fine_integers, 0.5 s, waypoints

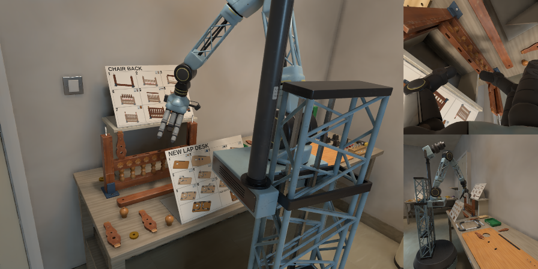R 528 278 1037, 22 13 -97, -86 49 -13, 49, tips 0 -44 170, 30 122 159, 0 28 160, -30 124 158. Base. Camera -628 640 1469, 85 -38 -35, -39 -92 6
52789,27797,103741,-14703,24771,-44,4851,0,-4359,16962,3034,12196,15949,0,2822,16002,-3034,12387,15753,0,0,0

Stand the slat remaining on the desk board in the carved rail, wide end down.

52489,13079,102497,-8924,27213,1337,4463,0,-3840,16022,3034,12564,15582,0,2836,16032,-3034,12454,15686,11,0,-1
